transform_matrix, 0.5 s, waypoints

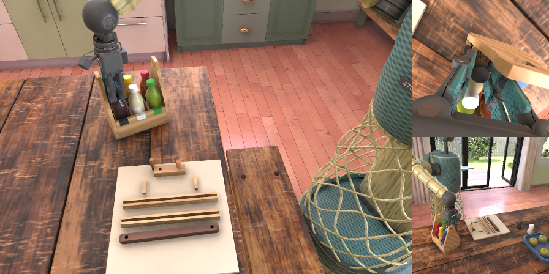R 894 -396 157, 4 1 -100, 8 -100 0, 24. Camera 941 412 741, -27 -65 -71, -92 39 0
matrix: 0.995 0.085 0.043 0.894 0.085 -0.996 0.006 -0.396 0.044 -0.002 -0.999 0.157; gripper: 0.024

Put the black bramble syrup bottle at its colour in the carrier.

matrix: 0.995 0.085 0.044 0.894 0.085 -0.996 0.006 -0.395 0.044 -0.002 -0.999 0.155; gripper: 0.047
